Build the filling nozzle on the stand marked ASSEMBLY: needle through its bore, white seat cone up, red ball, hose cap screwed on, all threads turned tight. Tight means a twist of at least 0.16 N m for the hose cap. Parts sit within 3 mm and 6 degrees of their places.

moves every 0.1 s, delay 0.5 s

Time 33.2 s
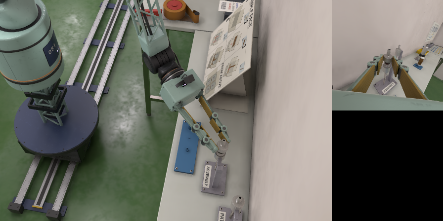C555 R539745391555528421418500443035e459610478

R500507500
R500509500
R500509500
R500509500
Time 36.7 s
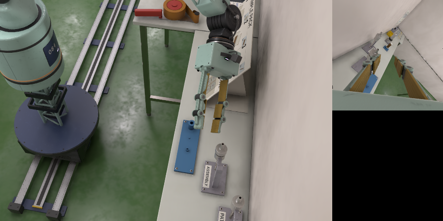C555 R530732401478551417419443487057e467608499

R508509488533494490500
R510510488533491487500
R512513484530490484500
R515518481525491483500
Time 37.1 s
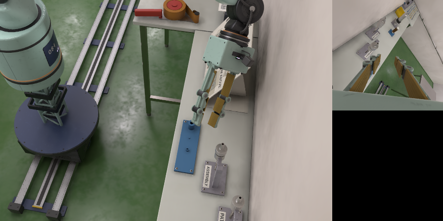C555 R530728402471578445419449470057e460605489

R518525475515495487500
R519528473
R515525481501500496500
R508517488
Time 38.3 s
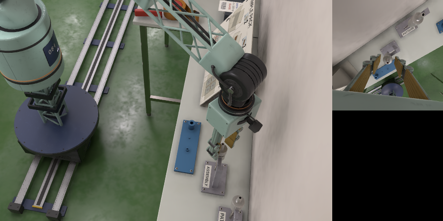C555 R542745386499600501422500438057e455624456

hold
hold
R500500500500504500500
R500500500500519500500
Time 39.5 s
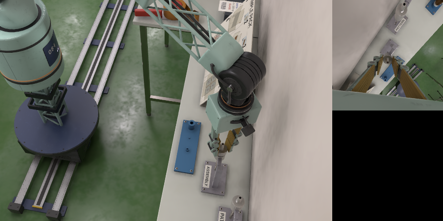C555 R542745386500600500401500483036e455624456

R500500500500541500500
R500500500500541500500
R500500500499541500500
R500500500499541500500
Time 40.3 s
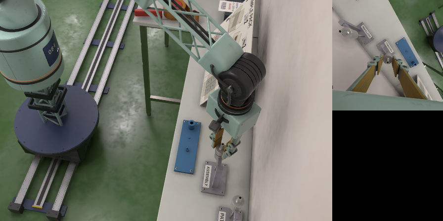C555 R542745386500600500452500588036e455624456

R500500500500541500500
R500500500500541500500
R500500500500541500500
R500500500500541500500
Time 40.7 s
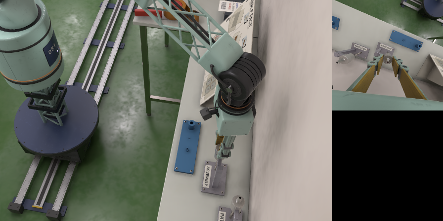C555 R542745386500600500519500598036e455624456

R500500500500541500500
R500500500500541500500
R500500500500541500500
R500500501500541500500
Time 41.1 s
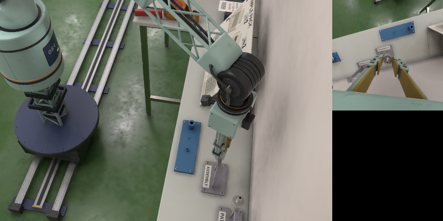C555 R542745386500600500572500569036e455624456

R500500500500540500500
R500500500500540500500
R500500500500541500500
R500500500500541500500
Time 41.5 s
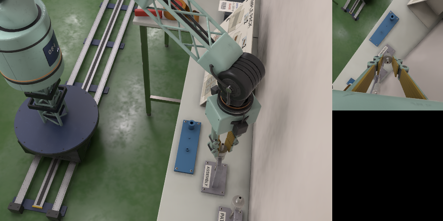C555 R542745386500600500599500514036e455624456

R500500500500541500500
R500500500500541500500
R500500500500541500500
R500500500500541500500
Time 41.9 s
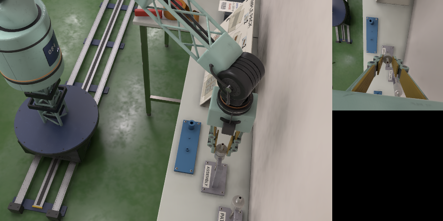C555 R542745386500600500589500454036e455624457

R500500500500541500500
R500500500500541500500
R500500500500541500500
R500500500500540500500
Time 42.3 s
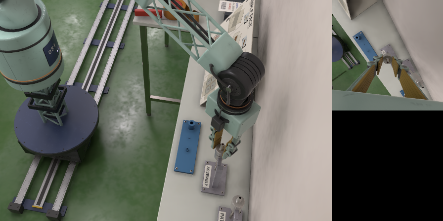C555 R542745386500600500553500415036e455624457

R500500500500534500500
R500500500500519500500
hold
hold
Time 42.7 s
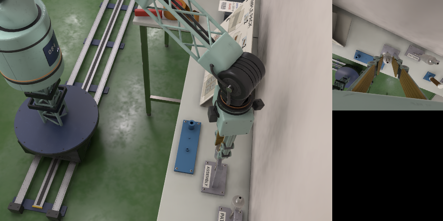C555 R542745386500600500494500400036e455624456

R500500500500500500512
hold
hold
hold
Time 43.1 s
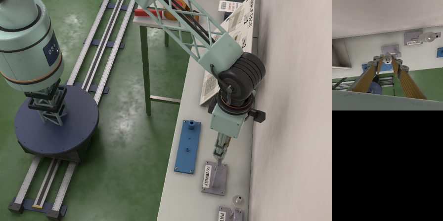C555 R542745386500600500455500410036e455624456

R500500500500498500500
R500500500500486500500
R500500500500470500500
R500500500500461500500
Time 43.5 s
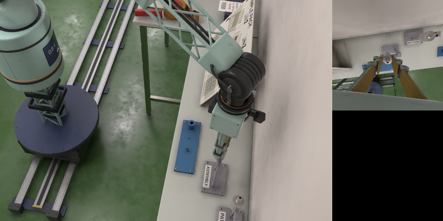C555 R542745386500600500455500411046e455624456

R500500500500459500500
R500500500500459500500
R500500500500459500500
R500500500500459500500
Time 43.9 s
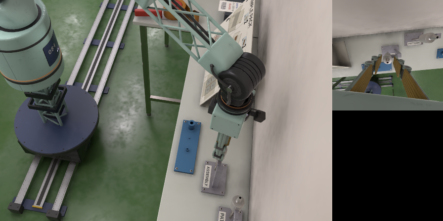C555 R542745386500600500469500405048e455624456

R500500500500459500500
R500500500500459500500
R500500500500460500500
R500500500500460500500
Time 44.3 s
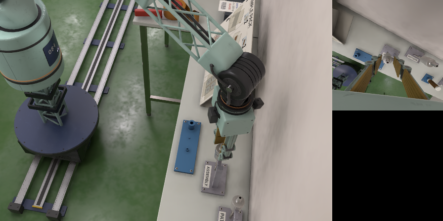C555 R542745386500600500530500405048e455624457

R500500500500459500500
R500500500500459500500
R500500500500460500500
R500499500500459500500
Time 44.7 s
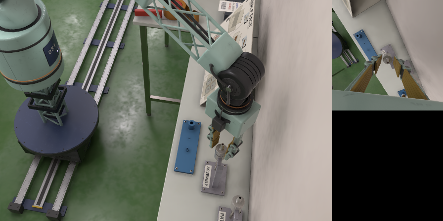C555 R542745386500600500580500440048e455623457

R500500500500459500500
R500500500500459501500
R500500500500459501500
R501500500500460500500
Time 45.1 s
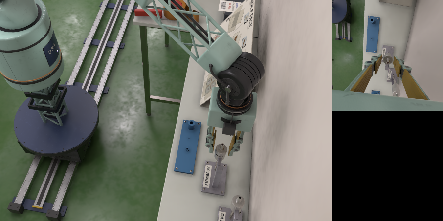C555 R542745386500600500600500496048e454623457

R500500500500460500500
R500500500500459500500
R500500500500459500500
R499500500500459500500
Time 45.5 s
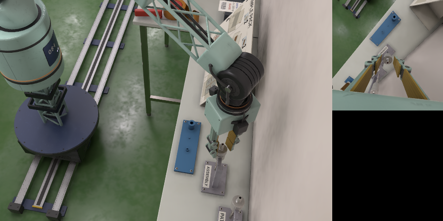C555 R542745386500600500579500562048e455624456

R500500500500459500500
R500500500500460500500
R500500500500460500500
R500500500500459500500
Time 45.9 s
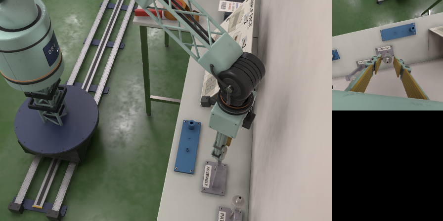C555 R542745386500600500529500596048e455624456

R500500500500459500500
R500500500500460500500
R500500500500460500500
R500500500500459500500
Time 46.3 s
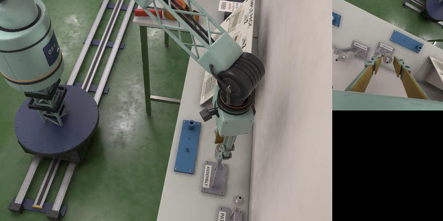C555 R542745386500600500476500597048e455624456

R500500500500459500500
R500500500500459500500
R500500500500459500500
R500500500500460500500
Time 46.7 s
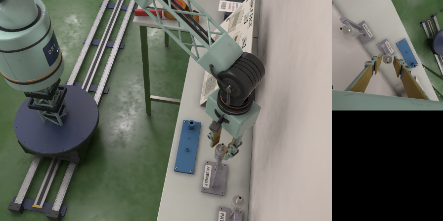C555 R542745386500600500424500565048e455624456

R500500500500460500500
R500500500500459500500
R500500500500462500500
R500500500500476500500
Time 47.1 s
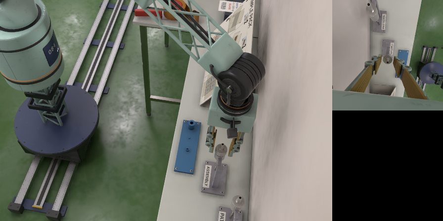C555 R542745386500600500400500509048e455624456

hold
hold
hold
R500500500500500500476
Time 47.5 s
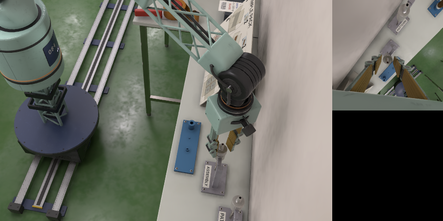C555 R542745386500600500417500445048e455624456

hold
hold
hold
hold
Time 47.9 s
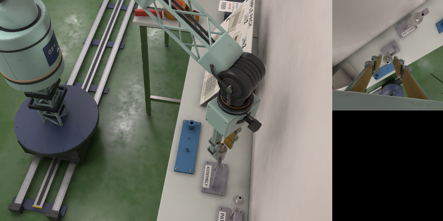C555 R542745386500600500421500439048e455624456

hold
R500500500500503500500
R500500500500518500500
R500500500500533500500
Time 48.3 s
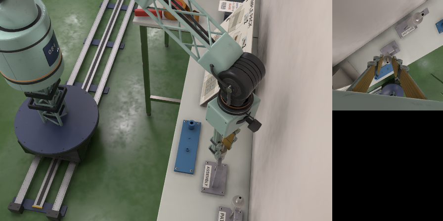C555 R542745386500600500421500438036e455624456

R500500500500540500500
R500500500500541500500
R500500500500541500500
R500500500500541500500
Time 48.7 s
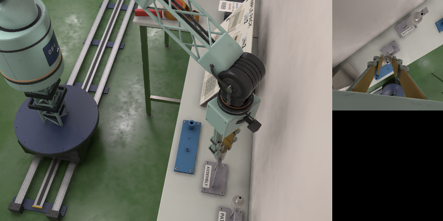C555 R542745386500600500415500447036e455624456

R500500500500541500500
R500500500500540500500
R500500500500540500500
R500500500500541500500
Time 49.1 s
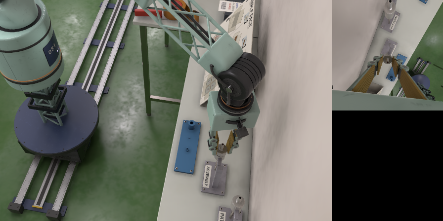C555 R542745386500600500400500506036e455624456

R500500500500541500500
R500500500500541500500
R500500500500541500500
R500500500500541500500
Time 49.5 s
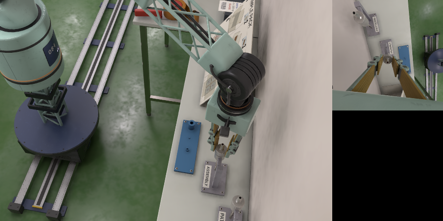C555 R542745386500600500421500562036e455624456

R500500500500541500500
R500500500500541500500
R500500500500540500500
R500500500500540500500
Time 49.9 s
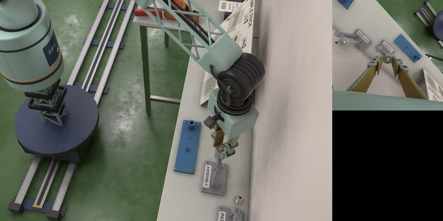C555 R542745386500600500480500598036e455624456

R500500500500541500500
R500500500500541500500
R500500500500541500500
R500500500500541500500
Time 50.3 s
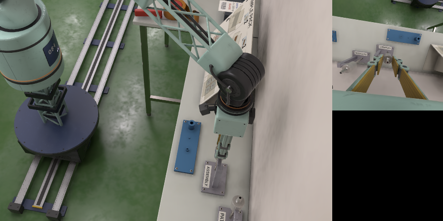C555 R542745386500600500533500595036e455624456

R500500500500541500500
R500500500500541500500
R500500500500541500500
R500500500500541500500
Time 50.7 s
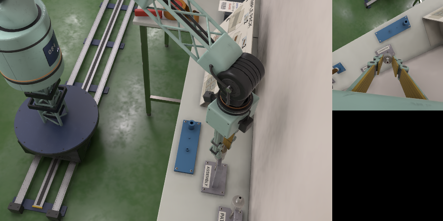C555 R542745386500600500581500558036e455624456

R500500500500540500500
R500500500500540500500
R500500500500541500500
R500500500500541500500
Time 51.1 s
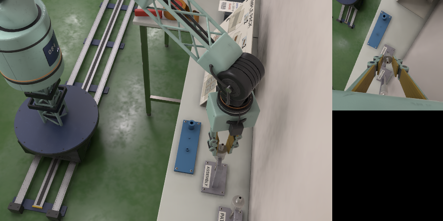C555 R542745386500600500600500492036e455624456

R500500500500541500500
R500500500500541500500
R500500500500541500500
R500500500500541500500
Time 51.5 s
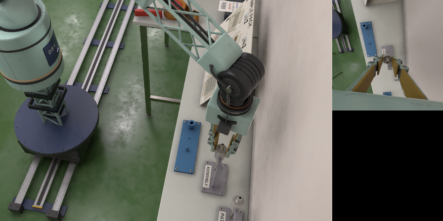C555 R542746386500600500577500436036e455624456

R500500500500541500500
R500500500500540500500
R500500500500540500500
R500500500500536500500
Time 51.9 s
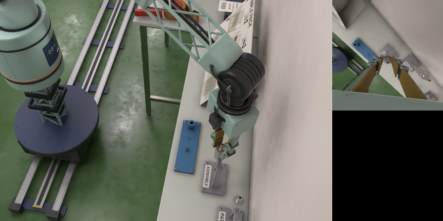C555 R542746386500600500533500406036e455624456

R500500500500521500500
hold
hold
R500500500500500500512
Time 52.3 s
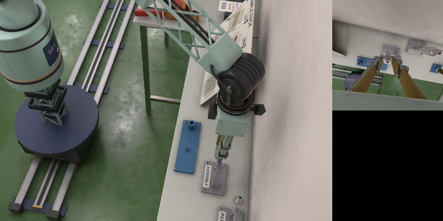C555 R542746386500600500473500404036e455624456

hold
hold
hold
R500500500500499500500
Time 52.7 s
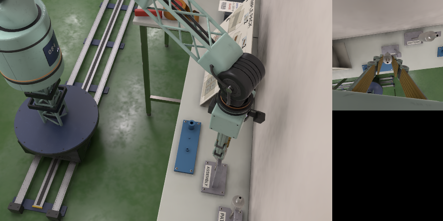C555 R542746386500600500456500410036e455624456

R500500500500487500500
R500500500500471500500
R500500500500462500500
R500500500500459500500
